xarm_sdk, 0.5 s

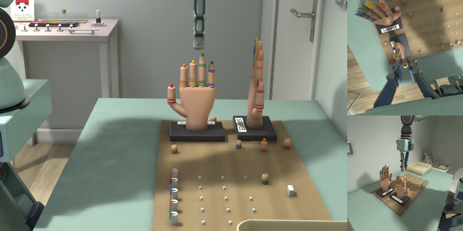R 430 301 271, 0 -1 -100, 7 -100 1, 16. Base. Camera 456 -952 546, -6 93 -35, 100 7 0
arm.set_servo_cartesian([430.0, 301.1, 270.8, 179.6, 0.1, 3.9])
arm.set_gripper_position(99)
base.move(0.0, 0.0, 0.0)

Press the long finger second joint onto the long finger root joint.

arm.set_servo_cartesian([418.0, 326.5, 277.2, 179.8, 0.1, 4.0])
arm.set_gripper_position(0)
base.move(0.0, -0.1, 0.0)
